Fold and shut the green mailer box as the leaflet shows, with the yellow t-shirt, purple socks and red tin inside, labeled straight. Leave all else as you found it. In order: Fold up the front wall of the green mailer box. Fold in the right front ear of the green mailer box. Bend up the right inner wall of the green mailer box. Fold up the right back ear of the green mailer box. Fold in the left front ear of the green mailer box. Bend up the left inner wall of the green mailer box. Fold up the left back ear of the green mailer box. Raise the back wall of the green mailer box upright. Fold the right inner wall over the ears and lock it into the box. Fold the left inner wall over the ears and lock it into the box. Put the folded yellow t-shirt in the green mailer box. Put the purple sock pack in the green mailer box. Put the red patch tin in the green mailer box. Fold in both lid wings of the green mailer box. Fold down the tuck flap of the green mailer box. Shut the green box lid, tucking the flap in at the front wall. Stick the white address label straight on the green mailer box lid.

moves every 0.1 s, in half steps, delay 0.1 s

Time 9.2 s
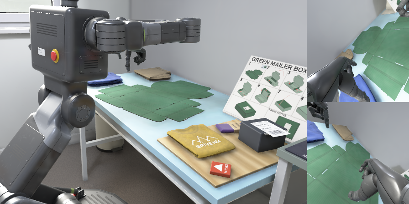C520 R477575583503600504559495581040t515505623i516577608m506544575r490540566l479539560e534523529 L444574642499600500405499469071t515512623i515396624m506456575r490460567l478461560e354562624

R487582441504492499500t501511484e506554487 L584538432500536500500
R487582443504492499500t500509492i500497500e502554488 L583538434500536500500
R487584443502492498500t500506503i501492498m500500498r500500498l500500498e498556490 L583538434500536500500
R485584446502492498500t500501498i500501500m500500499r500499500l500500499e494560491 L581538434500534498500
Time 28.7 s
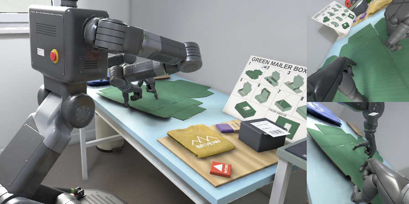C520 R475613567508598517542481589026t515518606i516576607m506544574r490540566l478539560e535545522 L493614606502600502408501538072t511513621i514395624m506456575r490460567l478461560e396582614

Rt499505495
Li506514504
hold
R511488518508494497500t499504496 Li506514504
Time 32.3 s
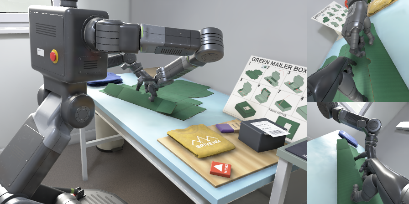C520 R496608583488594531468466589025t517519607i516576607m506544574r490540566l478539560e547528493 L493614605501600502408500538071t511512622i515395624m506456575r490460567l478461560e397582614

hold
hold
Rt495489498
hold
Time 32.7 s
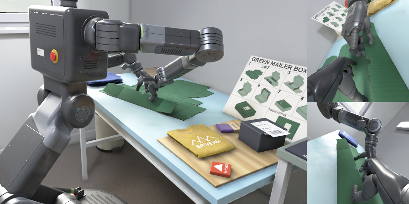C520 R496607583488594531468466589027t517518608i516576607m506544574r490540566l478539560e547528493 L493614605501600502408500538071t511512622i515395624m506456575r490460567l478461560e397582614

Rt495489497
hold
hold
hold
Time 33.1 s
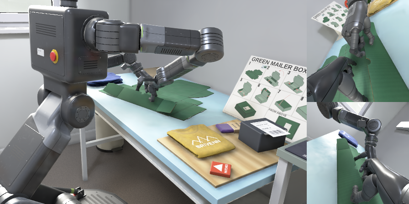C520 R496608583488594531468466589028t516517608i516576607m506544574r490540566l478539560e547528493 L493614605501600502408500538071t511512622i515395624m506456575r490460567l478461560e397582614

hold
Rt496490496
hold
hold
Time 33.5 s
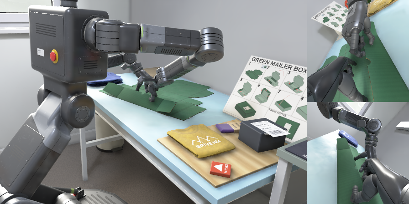C520 R496608583488594531468466589028t516516608i516576607m506544574r490540566l478539560e547529493 L493614605501600502408501539071t511512622i515395624m506456575r490460567l478461560e396582614

Rt496491495
Rt496492495
hold
Rt497493495
Re499530480
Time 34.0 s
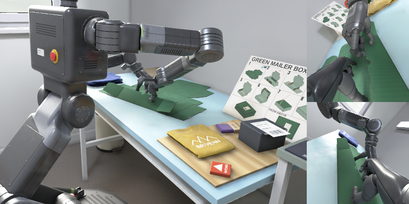C520 R496608583488594531468467589029t516515607i516576607m506544574r490540566l478539560e547529493 L493614605501600502408501539071t511512622i515395624m506456575r490460567l478461560e396582614

Rt498494495e498540474 Lt509496501
Re498542472
Re496540474
Rt498494495e496540474
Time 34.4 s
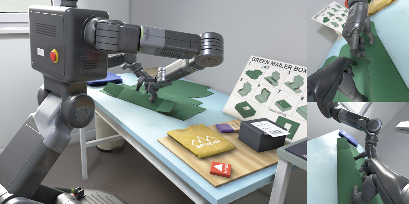C520 R496608582488594531468466589029t516516607i516576607m506544574r490540566l478539560e547534489 L493614605501600502408501539072t511513621i515395624m506456575r490460567l478461560e396582614

Re494540475
Re492540477
Re492540477
Rt497494495e490542477
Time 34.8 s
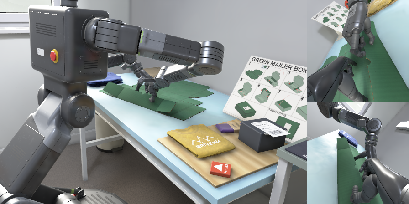C520 R496608582488594532468466589028t517517606i516576607m506544574r490540566l478539560e546541484 L493614605501600502408501539072t511513621i515395624m506456575r490460567l478461560e396582614

Re488544476
Re486546476
Rt497495495e484548476
Re480552477
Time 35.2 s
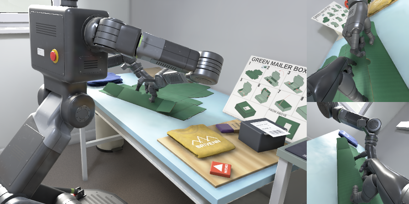C520 R496608582488594532468466589028t517517606i516576607m506544574r490540566l478539560e544549479 L493614605501600502408501539072t511513621i515395624m506456575r490460567l478461560e396582614

Re476554476
R507510505e472558478
Re468560479
Re464562479
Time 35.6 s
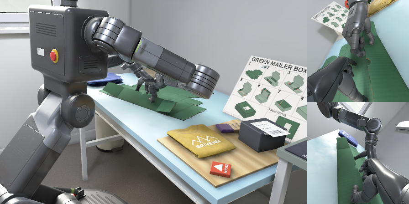C520 R496608582488594532468466589027t517517606i516576607m506544574r490540566l478539560e538561474 L493614605501600502408501539072t511513621i515395624m506456575r490460567l478461560e396582614

Re459566482
Re453568485
Re454560489
Rt496494496
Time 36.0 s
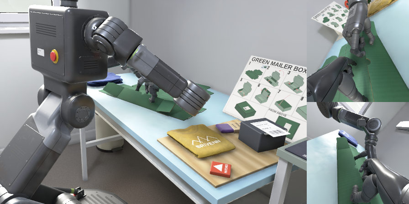C520 R496608582488594532468466589027t517518606i516576607m506544574r490540566l478539560e529574471 L493614605501600502408501539072t511513621i515395624m506456575r490460567l478461560e396582614

Lt509496501
hold
hold
hold
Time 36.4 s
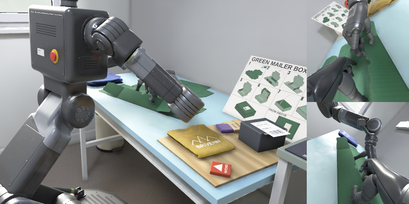C520 R496608582488594532468466589028t517517606i516576607m506544574r490540566l478539560e528575471 L493614605501600502408501539072t511513621i515395624m506456575r490460567l478461560e396582614

hold
R511488517502496500500t496495496e502500514
R510462527
R500434524502510500500 Li503513503
R486422504500522500500
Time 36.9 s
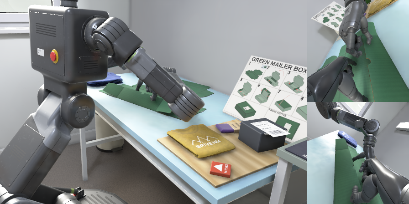C520 R497603585488594532468466588028t515516607i516576607m506544574r490540566l478539560e529575475 L493614605501600502408501539072t512513621i516395624m506456575r490460567l478461560e396582614

R500440472502506500500t499496496 Lt509496501
R524470448504480501500t501499498
R540486435505466503500t503500500
R542488435505464503500t503501500 Li502513504
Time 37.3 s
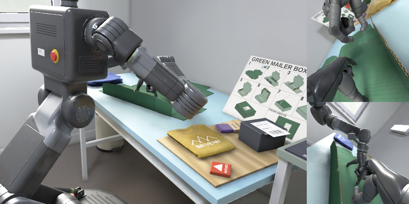C520 R499593578487593533466464587028t514517606i516576607m506544574r490540566l478539560e534566465 L493614606501600502408501539072t512513621i516395624m506456575r490460567l478461560e396582614

R540488435505464503500
R538488435505466503500
R529492429505470505500 Li502513503
R517496416507476505500
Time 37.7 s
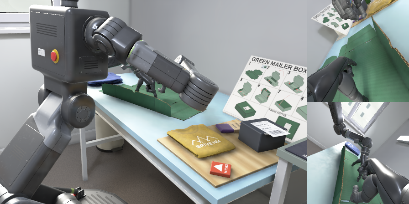C520 R506590563477592532447460575027t516518606i516576607m506544574r490540566l478539560e535556453 L493614605501600502408501539072t512513621i515396624m506456575r490460567l478461560e396582614

R498506409509488507500
R480514412509498509500
R480526436516506514500
R490534465523512517500 Lt510495502
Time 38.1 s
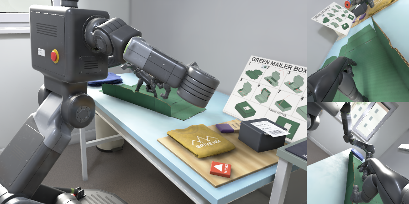C520 R505591547471589536443454568027t516518606i516576607m506544574r490540566l478539560e531548439 L493614605502600501408501539072t512513621i515396624m506456575r490460567l478461560e396582614

R500540488523516519500
R504540499525516518500e450564478
R505540505525516518500e432590482
R509538505523514517500e426594492
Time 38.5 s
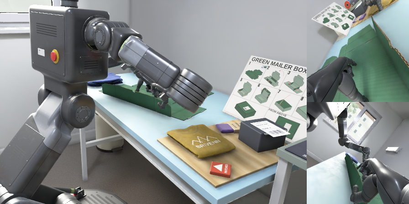C520 R504599542464575556459433562027t516518606i516576607m506544574r490540566l478539560e519558431 L494614605502600501408501539072t512514621i515397624m506456575r490460567l478461560e396582614

R531524517516510510500e452576514 Li503512503
R556510534e484560537
R561498549500496500500e511548559
R554492560498488500500e530536572 L487538496
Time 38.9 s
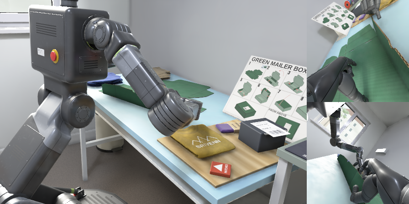C520 R512603547463566565467425558027t516518606i516576607m506544574r490540566l478539560e513572437 L493614605502600502408501539072t512513622i515396624m506456575r490460567l478461560e396582614

R538488571496484499500
R525488583495482497500
R504492590493482495500t499500500
R484494590493482493500
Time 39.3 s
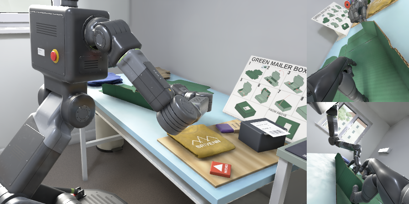C520 R519601562456568559459427555027t517518606i516576607m506544574r490540566l478539560e522577457 L493614605502600502408501539072t512513622i515396624m506456575r490460567l478461560e396582614

R464496581493484493500
R450498569493484493500e517504568
R438500553493484493500
R429502540493484495500
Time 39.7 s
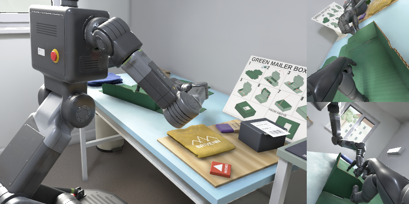C520 R510601578453573549449432553027t516517606i516576607m506544574r490540566l478539560e525579472 L493614605502600502408501539072t512513622i515396624m506456575r490460567l478461560e396582614

R425504522495486495500 Li503512503
R427506510497490496500
R456504503500494498500
R484502501
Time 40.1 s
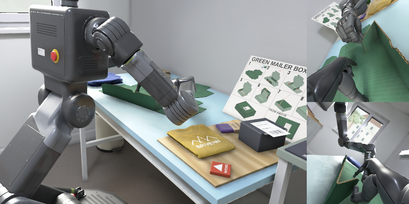C520 R495602581451576542442435550027t516518606i516576607m506544574r490540566l478539560e524580476 L493614605502600502408501539072t512513622i515396624m506456575r490460567l478461560e396582614

R500500502500500500500 Lt509496501
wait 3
R500500500
hold
Rt501500500
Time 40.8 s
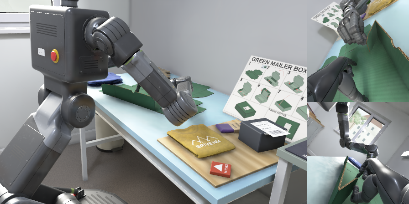C520 R494602581451576542442435549027t516518606i516576607m506544574r490540566l478539560e524581476 L493614605502600502408501539072t512513622i515396624m506456575r490460567l478461560e396582614

hold
hold
R500500502 Lt508496501
hold
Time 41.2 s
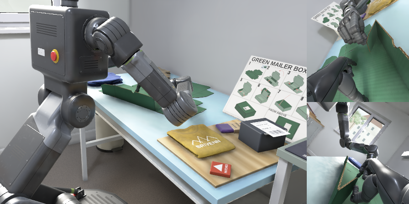C520 R494602581451576542442435549028t516517607i516576607m506544574r490540566l478539560e524581476 L493614605502600502408501539072t512513622i515396624m506456575r490460567l478461560e396582614

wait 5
Rt500499500
hold
hold
hold
Li504513503
hold
hold
Rt500501500
hold
hold
Li503513503
hold
R509482503
R523448504
R544428499e535464501
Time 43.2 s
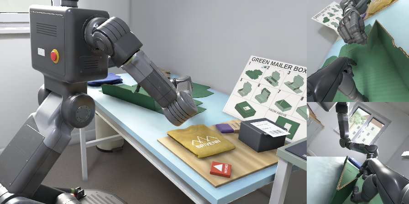C520 R496599581451576542442435550027t516518607i516576607m506544574r490540566l478539560e526579476 L493614605501600502408501539072t512513622i516396624m506456575r490460567l478461560e396582614

R565438490498500498500
R582462479495500495500
R586488470490500489500 Lt507496501
R584508466483500482500
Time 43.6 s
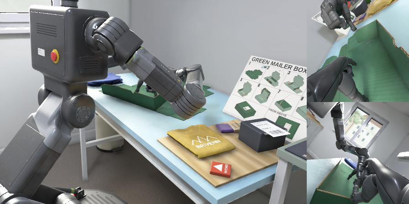C520 R510588578453579541440438551027t516518607i516576607m506544574r490540566l478539560e532571475 L493614605502600501408501539072t512513622i516396624m506456575r490460567l478461560e396582614

R578522467478500477500 Li502513503
R572528468477500473500
R568530469477500473500
R568530467476500474500e520464499
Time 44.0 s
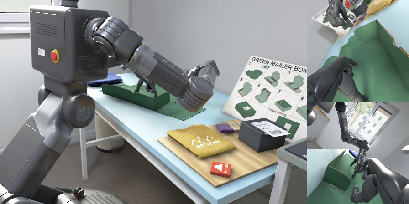C520 R527593570468590528431457559027t516518607i516576607m506544574r490540566l478539560e536564474 L493614605502600501408501539072t512513621i515396624m506456575r490460567l478461560e396582614

R568532469476500474500
R568536469477500473500
R566546467480500475500
R558558468483500480500
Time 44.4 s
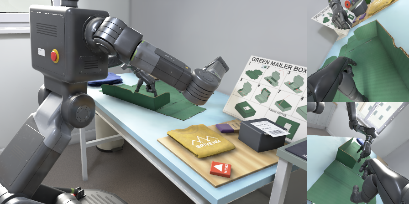C520 R542601562486598512425482564027t516518607i516576607m506544574r490540566l478539560e539559474 L493614605502600501408501539072t512513621i515396624m506456575r490460567l478461560e396582614

R546576472490500489500 Lt508495501
R529572481495500495500
R513546492
R502520500
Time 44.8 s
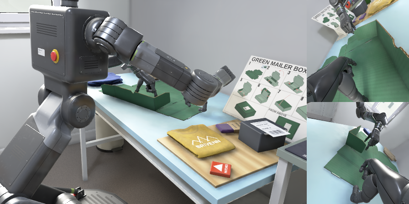C520 R551615557493600506425491565027t516518607i516576607m506544574r490540566l478539560e538561475 L493614605502600501408501539072t512513621i515396624m506456575r490460567l478461560e396582614

R498514502
R495510507 Li503513504
R490504512
R486500514
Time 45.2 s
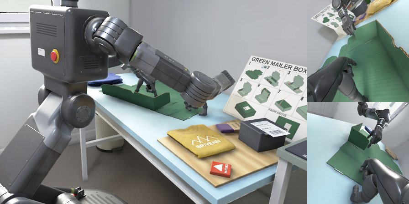C520 R551618557494600505425492565027t516518606i516576607m506544574r490540566l478539560e538562476 L493614605501600502408501539072t512513621i515396624m506456575r490460567l478461560e396582614

R484500515 Li503513503
R484500515t500499500
R484500515
R482498517e503498506
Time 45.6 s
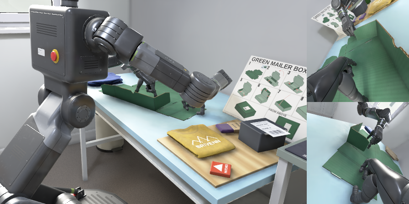C520 R548618559494600505425492565029t516516607i516576607m506544574r490540566l478539560e537563477 L493614605502600502408501539072t512513621i515396624m506456575r490460567l478461560e396582614

R482490517500498502500t500503499
R482484515t500505498
R482478515t500507497
R480476517t500508496
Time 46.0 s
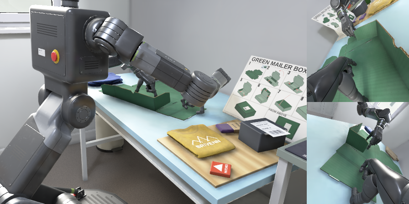C520 R547616560494600505425492565033t516512609i516576607m506544574r490540566l478539560e538561476 L493614605502600501408501539072t512514621i515397624m506456575r490460567l478461560e396582614

R480474517t499509495
R482478517t498510494
R484488515t498511494
Rt497510493
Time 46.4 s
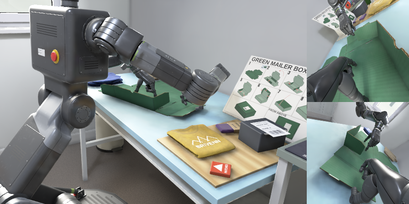C520 R547611560494600505425493565031t518514608i516576607m506544574r490540566l478539560e539560476 L493614605502600501408502539071t513514621i515398625m506456575r490460567l478461560e395582614

Rt497510493
hold
hold
R484496517t497505496
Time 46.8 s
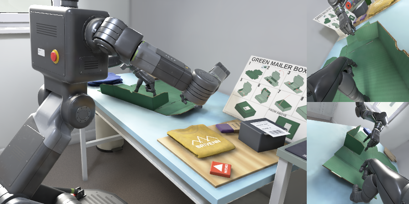C520 R546611561495600505425493565025t517520605i516576607m506544574r490540566l478539560e539560476 L493614605503600501408502538068t516513622i515402625m506456575r490460567l478461560e395583614

R481486521
R476478524t496504497 Li504506502
R472478527t496503497
R488478514t496502498 Lt503496501
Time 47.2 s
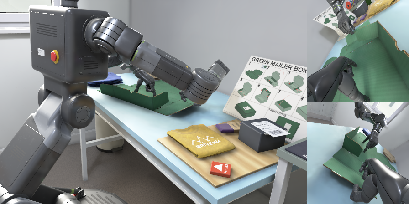C520 R544606562494600505425492565024t517521605i516576607m506544574r490540566l478539560e539559477 L493614605503600501408503538068t516513622i515402626m506456575r490460567l478461560e395583614

R519480491 Lt503496501
R538492474505500505500t499498500
R536510470510500513500t502495502 Li504506501
R526532476513500518500t503495502
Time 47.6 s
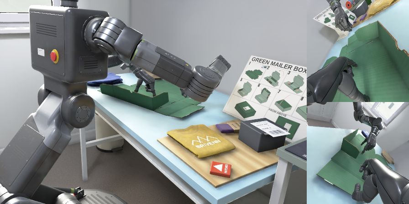C520 R547603560491599508424488564022t514523604i516576607m506544574r490540566l478539560e539559474 L493614606503600501408502538068t516512622i516402626m506456575r490460567l478461560e395582614

R523536480515500518500t502496502 Li503505501
R514542488512500512500
R504550499505500505500 Li503506502
R486540516500500502500
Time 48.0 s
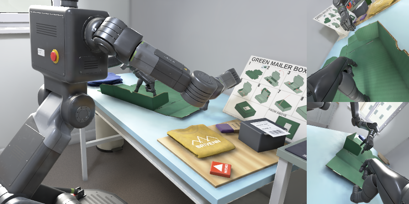C520 R551611556481597517426474563027t516518606i516576607m506544574r490540566l478539560e537563474 L493614605503600501408502538068t517512622i516401625m506456575r490460567l478461560e395583614

R470520529e496508511 Li503507502
R469494531
R479474522 Li503506501
R481452519
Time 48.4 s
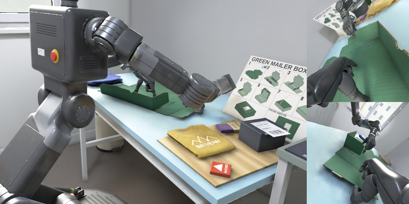C520 R546614560481597517427475563029t516516607i516576607m506544574r490540566l478539560e537564475 L493614605503600501408502538068t517512622i516402626m506456575r490460567l478461560e395582614

R476432524
R465420534
R456414541t500502499
R452426544t499502499e511480517 Li502506502
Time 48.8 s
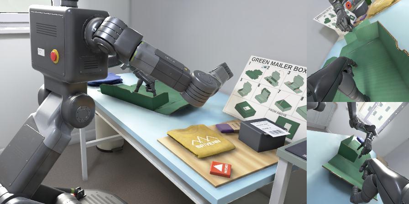C520 R541599565481597517427474563028t517516607i516576607m506544574r490540566l478539560e539560476 L493614605503600500408502538069t517513622i516402625m506456575r490460567l478461560e395582614

R454446542t499502499
R458460539t499502499 Li502507502
R460466539
R458474541 Li502506501
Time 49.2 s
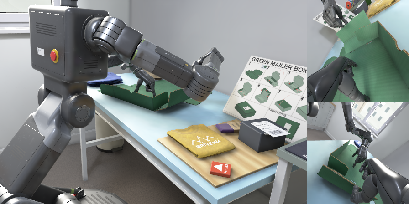C520 R531588573481597517427474563027t516518606i516576607m506544574r490540566l478539560e540558481 L493614605503600501408502538068t517512622i515402626m506456575r490460567l478461560e395582614

R454482544
R451488546 Li502505501
R451490546
R451496546t500499500
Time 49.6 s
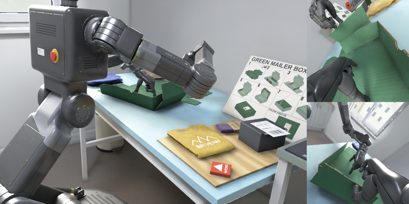C520 R521584582480597517427474563026t516519606i516576607m506544574r490540566l478539560e539559488 L493614605503600501408502539068t517512622i515401626m506456575r490460567l478461560e395582614

R454506544
R456514541t500499501e493508533
R456516541e493508533
R469512531
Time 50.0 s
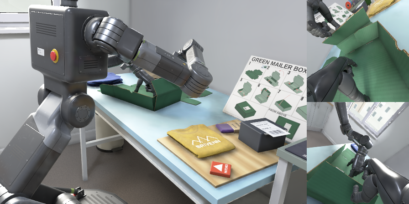C520 R511585590481597517427474563027t516518606i516576607m506544574r490540566l478539560e538561496 L493614605503600501408502539068t516512622i515401626m506456575r490460567l478461560e395582614

R486506516t500499500
hold
hold
Li503506502
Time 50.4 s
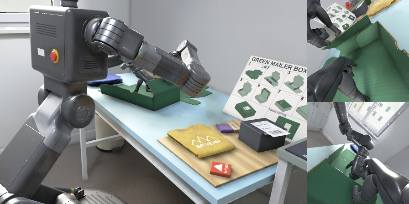C520 R507586593481597517427474563028t516517606i516576607m506544574r490540566l478539560e537561498 L493614605502600501408502539068t516512622i515401626m506456575r490460567l478461560e395583614

Rt501500500
hold
Li503506501
Li503505501
Li502504501
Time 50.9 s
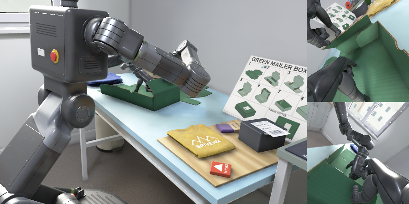C520 R507586593480597517427474563028t516517606i516576607m506544574r490540566l478539560e537561498 L493614605502600500408502538068t517512622i516401626m506456575r490460567l478461560e395583614

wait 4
Rt501501500 Li502503501
hold
hold
hold
Li502502500
hold
Li502501500
hold
